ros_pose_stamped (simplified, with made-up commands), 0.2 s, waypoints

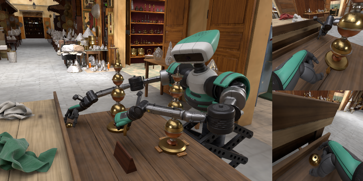R 828 -331 20, 38 18 -91, 45 -89 1, 49, tips 15 4 124, 15 91 125, 6 44 74, -10 40 66, -21 39 59. L 586 -48 89, -29 -49 -82, -86 50 1, 21, tips 15 -21 125, 15 -72 125, 6 -43 74, -10 -40 66, -21 -39 60. Base. Camera 950 877 578, -41 -87 -29, -91 42 2
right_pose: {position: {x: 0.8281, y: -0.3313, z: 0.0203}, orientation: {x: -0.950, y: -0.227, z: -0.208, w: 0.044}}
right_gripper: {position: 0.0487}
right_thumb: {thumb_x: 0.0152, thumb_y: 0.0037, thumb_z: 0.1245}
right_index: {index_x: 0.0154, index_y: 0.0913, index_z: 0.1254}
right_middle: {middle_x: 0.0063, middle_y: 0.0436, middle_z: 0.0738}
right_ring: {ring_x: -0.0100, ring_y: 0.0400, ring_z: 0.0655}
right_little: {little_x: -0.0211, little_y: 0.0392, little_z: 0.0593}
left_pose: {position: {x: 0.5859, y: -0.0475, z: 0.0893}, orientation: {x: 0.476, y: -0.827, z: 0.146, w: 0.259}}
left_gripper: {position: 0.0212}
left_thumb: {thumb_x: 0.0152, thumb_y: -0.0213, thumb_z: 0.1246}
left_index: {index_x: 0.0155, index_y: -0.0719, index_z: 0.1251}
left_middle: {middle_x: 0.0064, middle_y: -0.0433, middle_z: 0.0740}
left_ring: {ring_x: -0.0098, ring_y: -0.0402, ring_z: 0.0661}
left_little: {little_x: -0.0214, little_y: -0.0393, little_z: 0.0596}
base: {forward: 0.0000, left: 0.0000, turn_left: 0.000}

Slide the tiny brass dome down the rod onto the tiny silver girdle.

right_pose: {position: {x: 0.8316, y: -0.3294, z: 0.0119}, orientation: {x: -0.950, y: -0.226, z: -0.210, w: 0.043}}
right_gripper: {position: 0.0415}
right_thumb: {thumb_x: 0.0152, thumb_y: 0.0081, thumb_z: 0.1243}
right_index: {index_x: 0.0154, index_y: 0.0844, index_z: 0.1253}
right_middle: {middle_x: 0.0064, middle_y: 0.0437, middle_z: 0.0739}
right_ring: {ring_x: -0.0101, ring_y: 0.0395, ring_z: 0.0648}
right_little: {little_x: -0.0215, little_y: 0.0395, little_z: 0.0590}
left_pose: {position: {x: 0.5857, y: -0.0476, z: 0.0896}, orientation: {x: 0.476, y: -0.827, z: 0.146, w: 0.259}}
left_thumb: {thumb_x: 0.0154, thumb_y: -0.0212, thumb_z: 0.1246}
left_index: {index_x: 0.0153, index_y: -0.0711, index_z: 0.1252}
left_middle: {middle_x: 0.0056, middle_y: -0.0433, middle_z: 0.0742}
left_ring: {ring_x: -0.0098, ring_y: -0.0405, ring_z: 0.0655}
left_little: {little_x: -0.0212, little_y: -0.0393, little_z: 0.0597}
base: {forward: 0.0001, left: 0.0001, turn_left: 0.000}
